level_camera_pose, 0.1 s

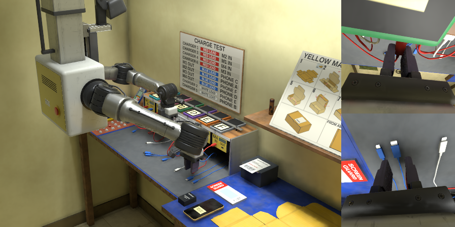R 88 978 1695, 0 100 0, -66 0 75, 27. L -17 900 1974, 0 100 -1, 58 -1 -81, 15. Camera 1854, 0 39 92, 100 0 0
R522744674500600500434500575027 L496725743500600499558499419015

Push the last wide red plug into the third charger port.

R523749674500600500431500572027 L499726746499600500558500419000
